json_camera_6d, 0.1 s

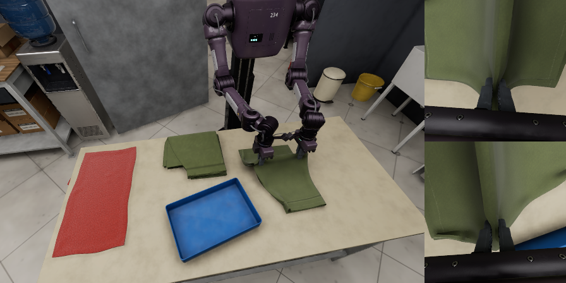R 224 94 927, 3 73 68, 17 67 -72, 10. L 413 67 951, 3 73 68, -17 -67 73, 8. Base. Camera 867, 0 -64 -77
{"right": {"position": [0.224, 0.094, 0.927], "rotation": [0.984, -0.137, 0.111, 0.175, 0.667, -0.724], "gripper": 0.010}, "left": {"position": [0.413, 0.067, 0.951], "rotation": [-0.985, 0.135, -0.110, -0.172, -0.667, 0.725], "gripper": 0.008}, "base": [0.000, 0.000, 0.000]}

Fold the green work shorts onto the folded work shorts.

{"right": {"position": [0.224, 0.079, 0.910], "rotation": [0.984, -0.137, 0.111, 0.174, 0.635, -0.752], "gripper": 0.005}, "left": {"position": [0.413, 0.052, 0.933], "rotation": [-0.985, 0.135, -0.110, -0.171, -0.642, 0.748], "gripper": 0.005}, "base": [0.000, 0.000, 0.000]}
